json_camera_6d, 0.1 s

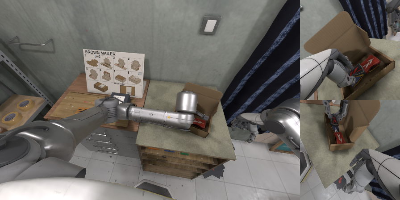R 444 167 592, 9 85 51, -27 -47 84, 42, tips 12 11 134, 16 91 135, 7 47 80, -11 43 71. L 206 77 667, -1 65 76, -52 65 -56, 21, tips 15 -32 134, 25 -69 135, 6 -68 136, -12 -64 132. Base. Head 15 50. Camera 1539, 0 -64 -77
{"right": {"position": [0.444, 0.167, 0.592], "rotation": [-0.958, 0.216, -0.191, -0.274, -0.473, 0.838], "gripper": 0.042, "thumb": [0.012, 0.011, 0.134], "index": [0.016, 0.091, 0.135], "middle": [0.007, 0.047, 0.080], "ring": [-0.011, 0.043, 0.071]}, "left": {"position": [0.206, 0.077, 0.667], "rotation": [0.852, 0.403, -0.335, -0.524, 0.646, -0.556], "gripper": 0.021, "thumb": [0.015, -0.032, 0.134], "index": [0.025, -0.069, 0.135], "middle": [0.006, -0.068, 0.136], "ring": [-0.012, -0.064, 0.132]}, "base": [0.000, 0.000, 0.000], "head": [0.262, 0.873]}

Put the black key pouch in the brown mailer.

{"right": {"position": [0.444, 0.167, 0.592], "rotation": [-0.958, 0.216, -0.191, -0.273, -0.473, 0.838], "gripper": 0.043, "thumb": [0.012, 0.010, 0.134], "index": [0.017, 0.091, 0.136], "middle": [0.007, 0.047, 0.080], "ring": [-0.011, 0.043, 0.071]}, "left": {"position": [0.206, 0.066, 0.680], "rotation": [0.894, 0.345, -0.285, -0.447, 0.690, -0.569], "gripper": 0.017, "thumb": [0.016, -0.035, 0.134], "index": [0.024, -0.066, 0.135], "middle": [0.006, -0.068, 0.136], "ring": [-0.012, -0.063, 0.131]}, "base": [0.000, 0.000, 0.000], "head": [0.261, 0.873]}
